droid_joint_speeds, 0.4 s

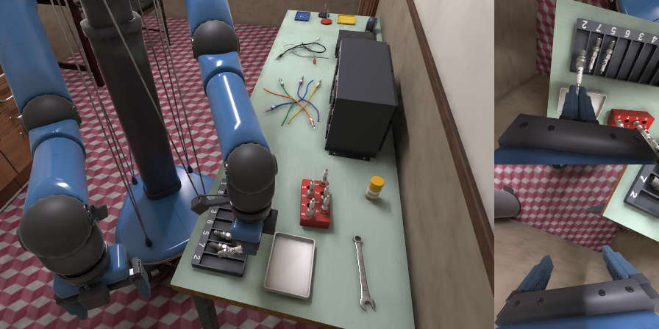R joints 2 41 65 0 -106 9, 662 -240 118, 0 0 -100, 21 98 0, 94. L joints -18 57 32 0 -89 64, 689 16 103, 0 0 -100, -72 70 0, 6. Torso joints 673. Camera 962 -150 662, -60 35 -72, 51 86 -1

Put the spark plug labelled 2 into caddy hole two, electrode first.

[0.00, -0.01, 0.02, 0.00, -0.01, 0.00, 0.00, 0.00, -0.08, 0.20, -0.02, -0.10, -0.01, 0.92, -0.001]
